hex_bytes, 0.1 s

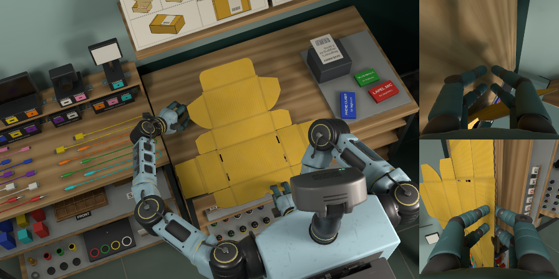R 97 1689 703, -25 48 84, 14 88 -46, 0, tips 19 -5 129, 19 9 131, -19 8 131, -19 -6 130. L -209 1617 963, 52 56 65, 16 -81 57, 6, tips 19 11 131, 19 -11 131, -19 -11 131, -19 10 131. Base. Camera 2504, -7 88 47, 100 8 0

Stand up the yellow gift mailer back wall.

7FD7F57F4800800800FFF8008008008008008008008008008008008007A482D7CE83579783AF25800800800800800800800800800800800800800800800
